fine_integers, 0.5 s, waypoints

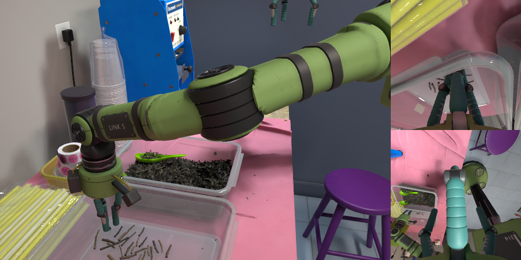R 476 32 1120, 0 0 -100, 0 -100 0, 102. L 366 623 774, 0 0 -100, 70 -71 0, 15. Camera -200 752 1267, 76 -47 -45, -53 -85 0
47647,3154,111971,-31407,17,2,10193,36550,62264,77386,29038,11954,-19,1467

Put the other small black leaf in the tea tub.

47654,3098,111970,-31401,23,3,10192,36379,62370,76186,28631,12896,-15,1466
